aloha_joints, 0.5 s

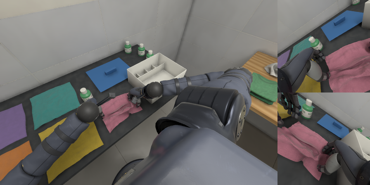R joints -31 70 -4 133 20 -51 69, 374 -316 23, 4 15 -99, 99 -15 2, 50, tips 15 14 124, 21 79 125, 4 80 125, -12 80 122, -27 82 110. L joints 52 4 -79 99 17 -86 79, 457 -139 58, -1 -15 -99, -99 16 -1, 50, tips 14 -14 124, 21 -79 125, 4 -79 126, -13 -79 121, -28 -81 109. Torso joints 697. Base. Head -48 52. Camera 100 -56 601, 41 -46 -79, -74 -67 0
[0.904, 0.062, -1.385, 1.733, 0.303, -1.506, 1.384, 0.53, 0.014, -0.014, 0.124, 0.021, -0.079, 0.125, 0.004, -0.079, 0.126, -0.013, -0.079, 0.121, -0.028, -0.081, 0.109, -0.539, 1.222, -0.071, 2.326, 0.350, -0.884, 1.200, 0.52, 0.015, 0.014, 0.124, 0.021, 0.079, 0.125, 0.004, 0.080, 0.125, -0.012, 0.080, 0.122, -0.027, 0.082, 0.110, 0.697, 0.000, 0.000, 0.000, -0.839, 0.907]

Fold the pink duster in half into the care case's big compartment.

[0.927, 0.033, -1.406, 1.708, 0.275, -1.554, 1.380, 0.53, 0.015, -0.014, 0.124, 0.022, -0.080, 0.126, 0.003, -0.080, 0.126, -0.013, -0.080, 0.121, -0.028, -0.081, 0.109, -0.557, 1.284, 0.005, 2.367, 0.423, -0.913, 1.219, 0.52, 0.015, 0.014, 0.124, 0.021, 0.080, 0.125, 0.004, 0.079, 0.125, -0.012, 0.079, 0.122, -0.027, 0.082, 0.110, 0.697, 0.000, 0.000, 0.000, -0.839, 0.907]
